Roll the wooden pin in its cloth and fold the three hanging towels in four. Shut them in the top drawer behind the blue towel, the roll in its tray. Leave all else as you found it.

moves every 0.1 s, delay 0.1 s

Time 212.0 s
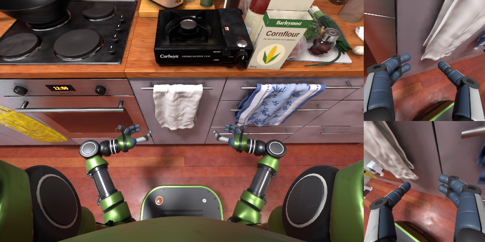C560 R549674340451546574587526541056t500463646i512536647m488536646e545655234 L454674341551545573586474456055t500537645i512464647m488464646e455655234 E500560

R483518505512496501500t500512498i500491499m500491499 L509519505512504499500t500489498i500509499m500508499
R477524506515495501500t500503499i500498500m500498500 L512524507515505499500t500497500i500502500m500502500
R473528507518495501500t500512497i500490498m500490498 L514528508517505499500t500488498i500510499m500510499
R472529508519495502500t500497501i500501501m500501501 L514530508518505498500t500503501i500499501m500499501
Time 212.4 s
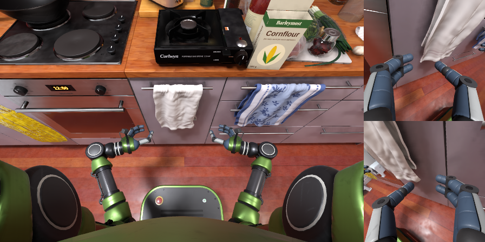C560 R543680342447535577585521549043t500470645i512531646m488531646e546655233 L457680343555534576584479449044t500530645i512469646m488469646e454655234 E500560

R472529509519494502500i500502501m500502501 L514530508519505498500
R473529509518494502500 L514530508519506499500t500506501
R473529509518494501500 L514529509519506499500i500498500
R473528509518494501500 L514528509518505499500
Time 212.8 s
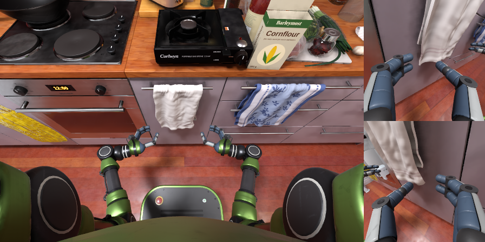C560 R534689345441516579581511558046t500468646i512531647m488531647e549656235 L462690346560516578580489441046t500532645i512469647m488469647e451656238 E500560

R475524511516495501500 L514524511515504499500
R479519513513496501500 L513519512512504499500
R484513514508498501500 L511513513
R487509515 L509509514504501500500
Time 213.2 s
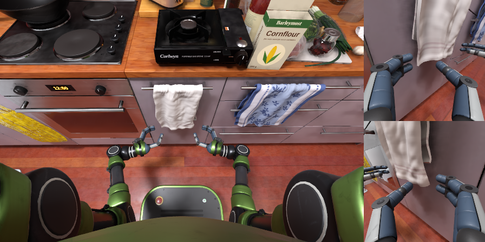C560 R525697350437501577577501563046t500468646i512531647m488531647e554657244 L468698350565501576576499435047t500532645i512469647m488468647e446657248 E500560

R490506515 L508506514
R491504515 L507505515
R492503515 L507504515
R492502516 L507503515
